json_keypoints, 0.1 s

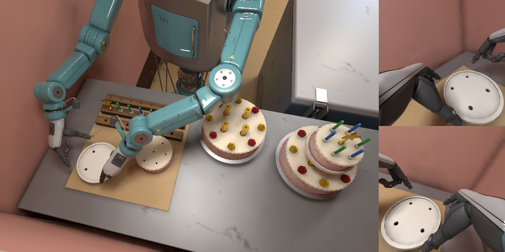R 681 -104 76, -3 42 -91, 100 6 0, 72, tips 15 -12 123, 16 105 124, 6 44 74. L 674 37 77, 3 -42 -91, -100 -5 0, 71, tips 15 12 123, 15 -104 124, 6 -44 75. Base. Camera 752 390 842, -40 -21 -89, -46 89 0
{"right": {"points": [684.1, -155.0, 185.2, 635.2, -107.0, 76.5, 726.9, -101.7, 76.4], "thumb": [15.0, -12.3, 123.0], "index": [15.6, 105.2, 123.8], "middle": [6.5, 43.9, 73.9]}, "left": {"points": [671.0, 88.1, 185.7, 628.7, 35.0, 76.8, 719.6, 39.9, 77.1], "thumb": [15.3, 12.3, 123.0], "index": [15.4, -103.7, 124.4], "middle": [6.4, -43.8, 74.7]}, "base": [0.0, 0.0, 0.000]}

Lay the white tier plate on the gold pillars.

{"right": {"points": [684.0, -155.8, 160.4, 635.6, -107.6, 51.6, 726.9, -102.7, 51.6], "thumb": [15.0, -12.5, 123.5], "index": [15.7, 105.4, 123.8], "middle": [6.5, 43.7, 73.2]}, "left": {"points": [671.9, 88.4, 160.5, 629.6, 35.5, 51.5, 720.7, 40.4, 51.9], "thumb": [15.2, 12.0, 123.1], "index": [15.3, -105.7, 124.2], "middle": [6.6, -43.7, 74.6]}}
